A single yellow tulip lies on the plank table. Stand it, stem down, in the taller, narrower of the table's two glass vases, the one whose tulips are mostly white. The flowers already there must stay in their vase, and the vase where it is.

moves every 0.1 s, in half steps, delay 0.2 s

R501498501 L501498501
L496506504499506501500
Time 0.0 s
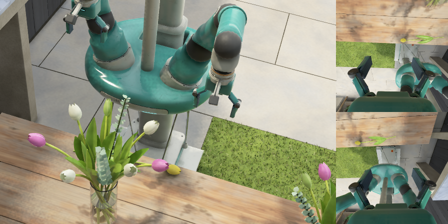C545 R463749580500600500404500530096e453726642 L559768531500600500404500530096e569735598

L490520507497514506500
L484532512494520511500
L481542517494526514500
L478548520494530514500
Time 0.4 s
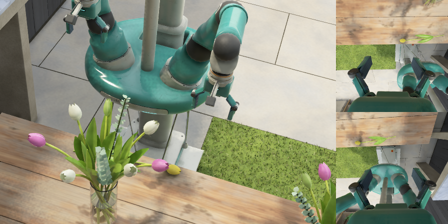C545 R463749580500600500404500530096e453726642 L558770531498600499406499534096e570733600

L476550519492530515500
L475548517492530515500
L476548519492530515500
L476548519492532515500
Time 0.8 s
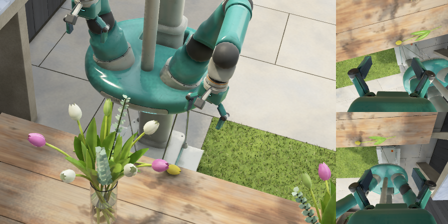C545 R463749580500600500404500530096e453726641 L553781535487599496416491554096e576729608

L476548519492532515490
L476550519492530515500
L475550520492530515482
L476548519492530515500
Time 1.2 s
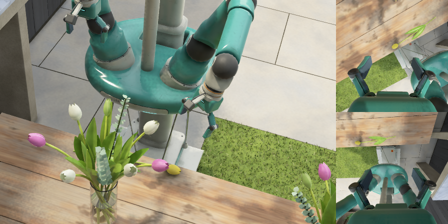C545 R463749580500600500404500530096e453726641 L547794540473596495435486575094e579728612

L476548519492530515489
L475550520492530515500
L475550520491530514487
L476550521491532514500
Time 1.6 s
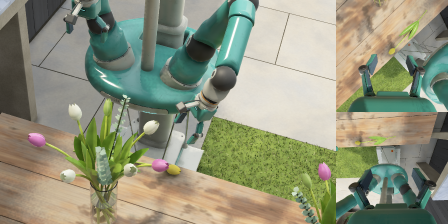C545 R463749580500600500404500530096e453726642 L541806544461592497456484588068e580728612

L476552521492532515488
L475552520492530515500
L475552520491530514488
L476550521489530515500
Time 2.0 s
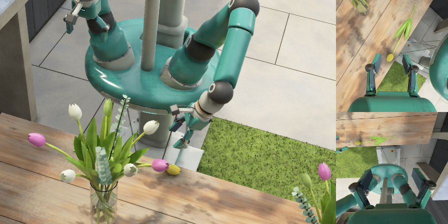C545 R463749580500600500404500530096e453726642 L536818548451587502480487597051e581731608

L476550521489530515488
L475552523491530514500
L475552523491530514500
L479546519492528512500
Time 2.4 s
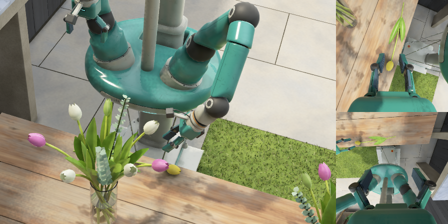C545 R463749580500600500404500530096e453726642 L530830553442581508503493600034e581735602

L482536516492522510500
L488522511495514507500
hold
hold
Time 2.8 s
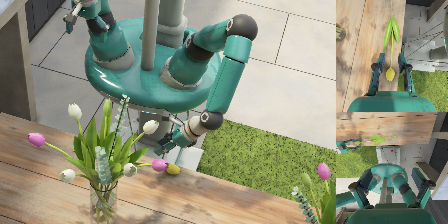C545 R463749580500600500404500530096e453726642 L526839556438577515522499597034e580741594

hold
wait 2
L500494503
hold
hold
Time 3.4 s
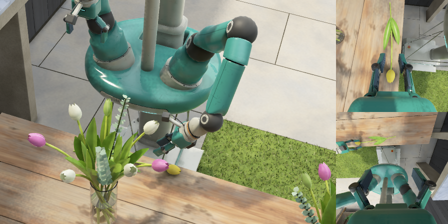C545 R463749580500600500404500530096e453726642 L526840557437576515523500597034e580742593

L500498500
hold
L499502501
L496516501
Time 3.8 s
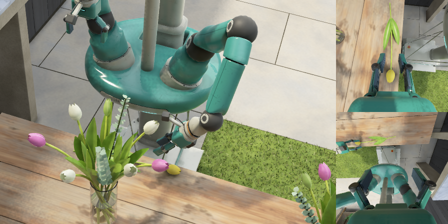C545 R463749580500600500404500530096e453726642 L526840557437576515523500597034e580741593

L491534502500500500497
L487550504
L486558505499500501495
L487558504
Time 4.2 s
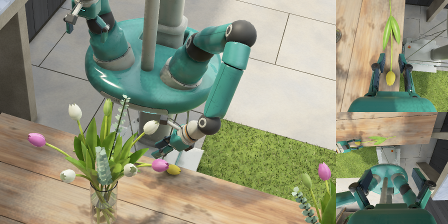C545 R463749580500600500404500530096e453726642 L524845557437576516524500597033e579744590

L491554502499498499497
L496544501
L499534501
L500524500
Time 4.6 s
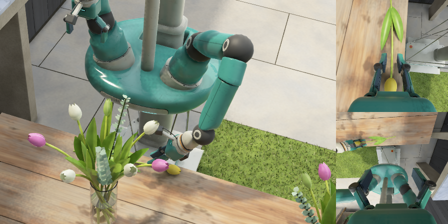C545 R463749580500600500404500530096e453726642 L522858558437577515523500597026e578752583

L500514500
L500504500
L501500501500500500497
L500498503500500500481
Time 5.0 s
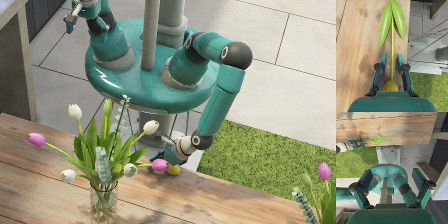C545 R463749580500600500404500530096e453726642 L521863557437577515523500597026e578756579

hold
hold
hold
hold
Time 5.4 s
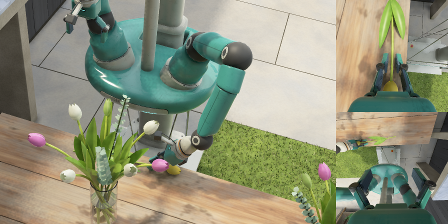C545 R463749580500600500404500530096e453726642 L521863558437577515523500597018e577756579

hold
L503472500500494497500
L506444500502486493500
R500496503 L510422505505480490500
L514412506509474489500
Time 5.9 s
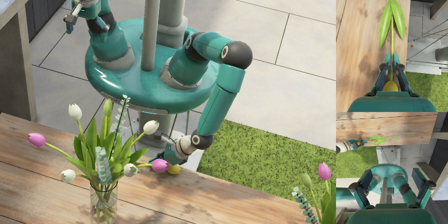C545 R463749580500600500404500530096e453726642 L522861557438577514521500598005e578754581

L517410504511472488500
L517412504513472488500
L518416505515472489500
L518420502515470489500
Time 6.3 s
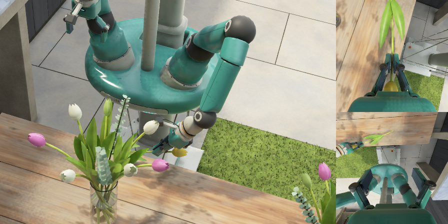C545 R463749580500600500404500530096e453726641 L524843558443582507502494600005e579740594

L518422500516470491500
L517426501516472491500
L517428501516472494500
L517430501517470495500
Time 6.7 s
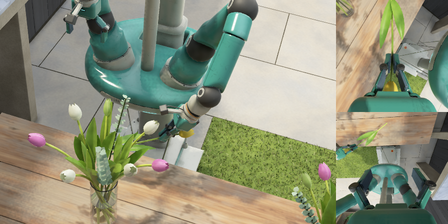C545 R463749580500600500404500530096e453726641 L528826559449586503479484596005e580730608

L516432499519470494500
L514434498519472494500
L514436498519472497500
L514438498517472498500
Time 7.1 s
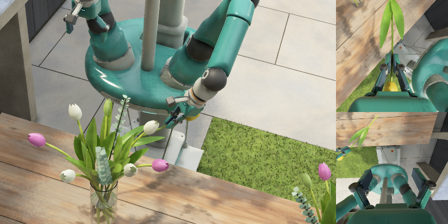C545 R463749580500600500404500530096e453726641 L532811558453588503458474587005e581726617

L513440499518472500500
L511442498518474500500
L510450496516478499500
L507462496513482499500
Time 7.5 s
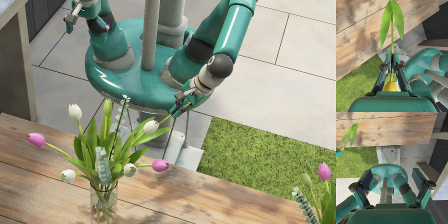C545 R463749580500600500404500530096e453726641 L535797558454588505440464571005e582725621

L504478499
hold
L499498501500500500500
hold
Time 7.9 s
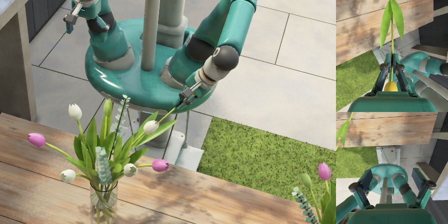C545 R463749580500600500404500530096e453726641 L537789557453588507431459559005e582725622

hold
L504480499506490500500
L509462498513482502500
L510448496517476504500
